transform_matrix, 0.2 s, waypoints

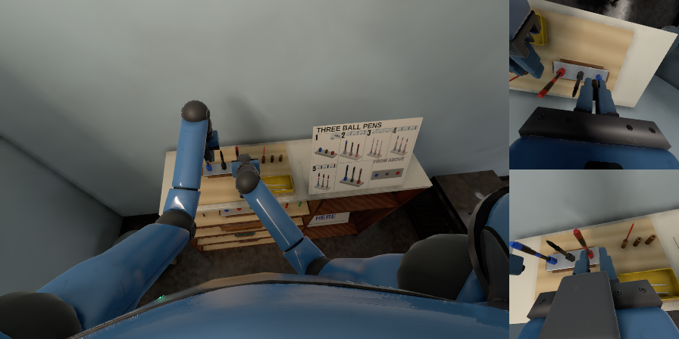R 582 -29 150, 79 0 -61, -1 -100 0, 22. L 582 100 186, 1 0 -100, 0 100 0, 12. Base. Camera 97 -8 859, 52 -7 -85, -13 -99 0
right matrix: 0.613 -0.006 0.790 0.582 -0.007 -1.000 -0.002 -0.029 0.790 -0.004 -0.613 0.150; gripper: 0.022
left matrix: -1.000 0.004 0.014 0.582 0.004 1.000 0.001 0.100 -0.014 0.001 -1.000 0.186; gripper: 0.012
base: 0.000 0.000 0.000

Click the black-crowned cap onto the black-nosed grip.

right matrix: 0.614 -0.006 0.790 0.583 -0.007 -1.000 -0.001 -0.029 0.790 -0.005 -0.614 0.149
left matrix: -1.000 0.004 0.004 0.614 0.004 1.000 0.002 0.074 -0.004 0.002 -1.000 0.196; gripper: 0.000
